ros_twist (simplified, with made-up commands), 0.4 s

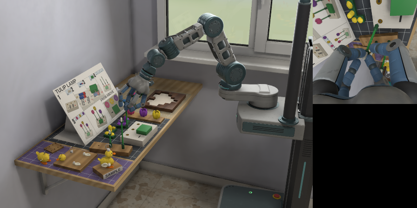R 662 307 187, 47 28 -84, -47 88 3, 2, tips 0 -10 157, 27 0 157, 0 11 159, -27 0 158. Base. Camera 56 1842 967, 26 -87 -42, -96 -28 -2

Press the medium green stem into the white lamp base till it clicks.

twist: {linear: {x: 0.004, y: -0.006, z: -0.024}, angular: {x: 0.09, y: 0.08, z: 0.00}}
gripper: {position: 0.000}
thumb: {thumb_x: 0.000, thumb_y: 0.000, thumb_z: 0.000}
index: {index_x: 0.000, index_y: 0.000, index_z: 0.000}
middle: {middle_x: 0.000, middle_y: 0.000, middle_z: 0.000}
ring: {ring_x: 0.000, ring_y: 0.000, ring_z: 0.000}
cmd_vel: {linear: {x: 0.000, y: 0.000}, angular: {z: 0.000}}
